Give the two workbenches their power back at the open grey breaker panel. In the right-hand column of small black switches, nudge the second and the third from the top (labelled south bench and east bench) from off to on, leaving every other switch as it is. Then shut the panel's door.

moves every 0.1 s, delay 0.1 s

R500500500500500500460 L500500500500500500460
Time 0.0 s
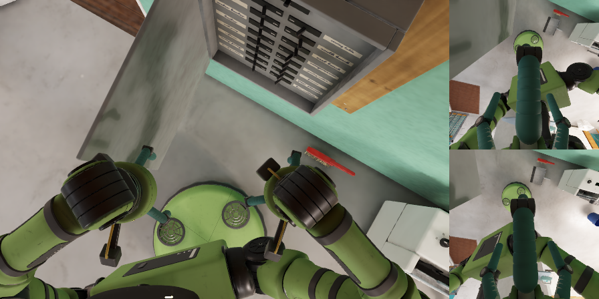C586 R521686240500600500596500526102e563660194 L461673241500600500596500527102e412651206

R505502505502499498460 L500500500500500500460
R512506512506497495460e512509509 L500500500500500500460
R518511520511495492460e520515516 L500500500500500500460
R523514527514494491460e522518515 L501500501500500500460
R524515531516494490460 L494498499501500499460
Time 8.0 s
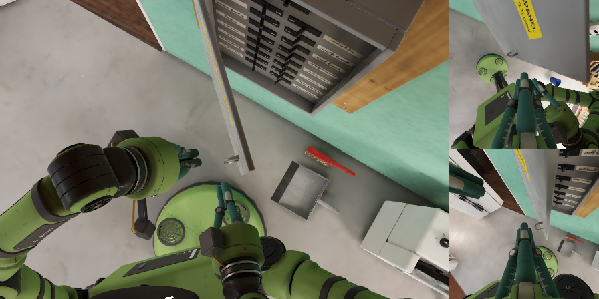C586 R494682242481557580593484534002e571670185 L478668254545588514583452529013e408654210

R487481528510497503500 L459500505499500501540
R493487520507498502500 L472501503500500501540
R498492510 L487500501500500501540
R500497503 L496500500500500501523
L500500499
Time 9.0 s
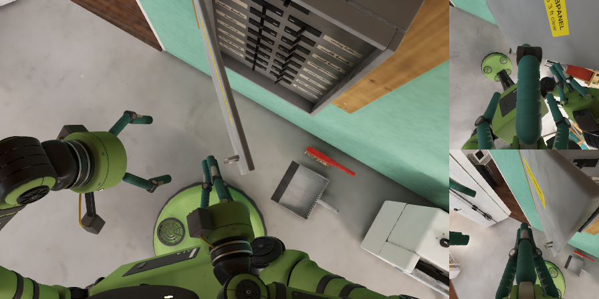C586 R490675252478545586593482533002e568666188 L463668256545588514583453529102e394656209

R544500511505511498500
R552500516506514497500
R557501521506516496500
R559500526505517495500
R558500530504518495500
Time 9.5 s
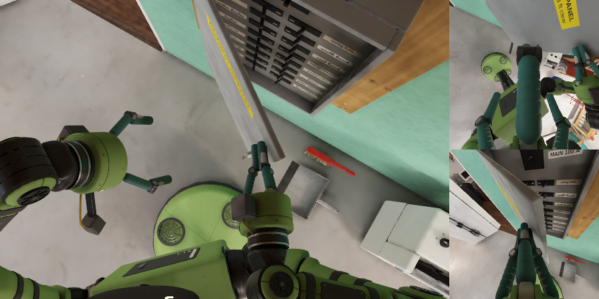C586 R513675260497538593596477512002e577676189 L463668255545588514583453529102e394656209

R556500533503517495500
R552500534503516496500
R545500534502514496500
R539500533501512497500
R532500530500510497500
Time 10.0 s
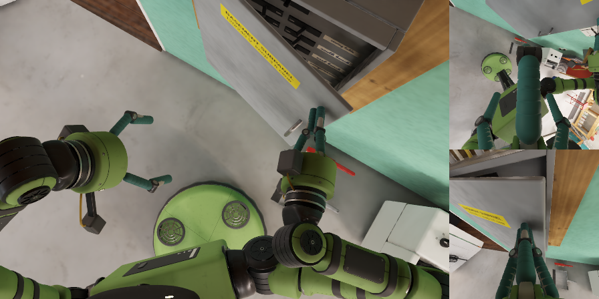C586 R537675275522533592595470488002e583683196 L463668256545588514583453529102e394656209

R527500528500508497500
R522499525500506498500
R518499521500505499500
R514500517500504499500
R511501514499503499500
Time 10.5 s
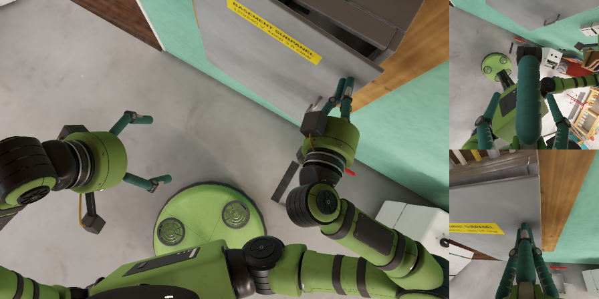C586 R548675288533533588592468478002e583683201 L463668256545588514583453529102e394656209

R509500513499503499500
R508499512
R505499508
hold
hold
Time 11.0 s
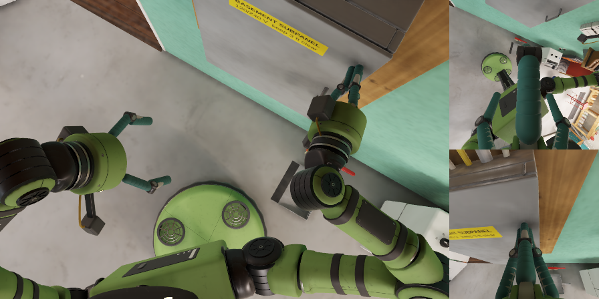C586 R551675292537534587591466475002e582682203 L463668255545588514583453529102e394656209

hold
R495501492
R488501480
R479501465
R475499456500501500540
